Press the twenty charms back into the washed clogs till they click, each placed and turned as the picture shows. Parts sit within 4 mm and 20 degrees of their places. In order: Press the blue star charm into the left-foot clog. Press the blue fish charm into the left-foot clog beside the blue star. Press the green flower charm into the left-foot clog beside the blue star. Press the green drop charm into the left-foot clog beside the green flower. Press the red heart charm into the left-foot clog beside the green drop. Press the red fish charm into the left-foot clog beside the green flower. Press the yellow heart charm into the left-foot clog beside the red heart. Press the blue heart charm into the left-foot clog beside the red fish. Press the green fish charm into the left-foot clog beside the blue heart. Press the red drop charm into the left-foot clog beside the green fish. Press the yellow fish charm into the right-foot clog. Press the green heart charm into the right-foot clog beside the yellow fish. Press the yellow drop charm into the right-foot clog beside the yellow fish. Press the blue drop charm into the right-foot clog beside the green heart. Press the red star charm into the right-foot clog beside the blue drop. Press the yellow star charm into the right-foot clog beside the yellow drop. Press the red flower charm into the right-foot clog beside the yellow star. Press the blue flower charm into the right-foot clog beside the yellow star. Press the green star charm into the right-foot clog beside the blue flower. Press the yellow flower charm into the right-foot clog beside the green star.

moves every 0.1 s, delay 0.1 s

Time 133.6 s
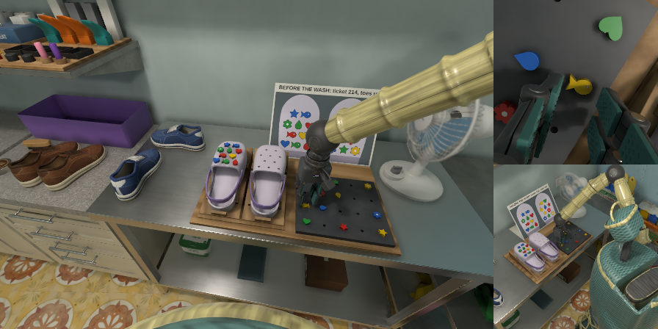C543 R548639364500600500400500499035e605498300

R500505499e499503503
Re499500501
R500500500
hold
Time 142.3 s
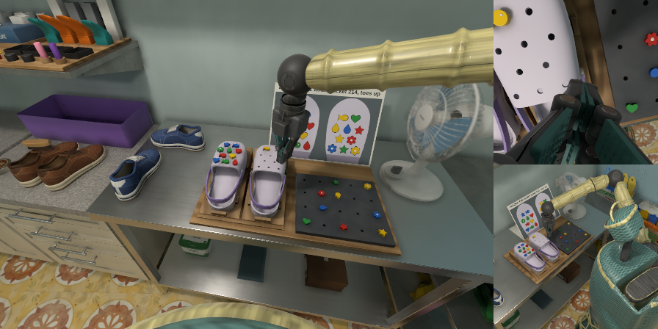C543 R530602370500600501569501428003e622513300

R525519451499540500500e519483468
R520536463498539500500e511491482
R513549475498538500500e501498498
R507552486499536500500e493502509
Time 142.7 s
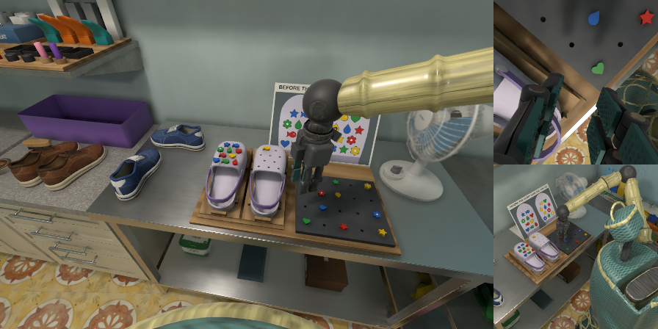C543 R541613349500600501509501400035e630506288

R503548492499532500500e489504514
R501537496500525500500e489504514
R501526498500517500500
R500514499500509500500
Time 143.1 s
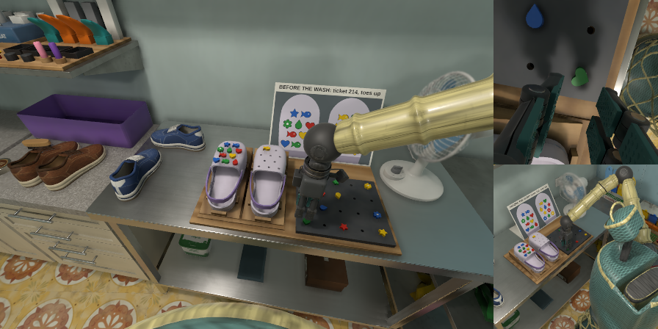C543 R542630346500600500469500405035e627507292

hold
hold
hold
R500509500500499500500
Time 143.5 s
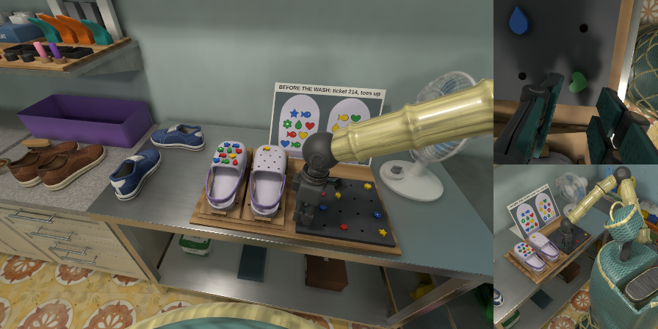C543 R542634346500600500462500408035e625508294

R500518500500498500500
R499517501
R499510501
R499505499
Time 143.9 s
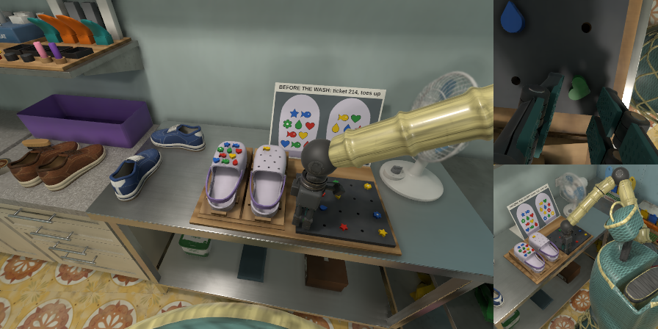C543 R542640346500600500464500407035e624510297

hold
R500500500
hold
R500500500500500500480
Re502503500
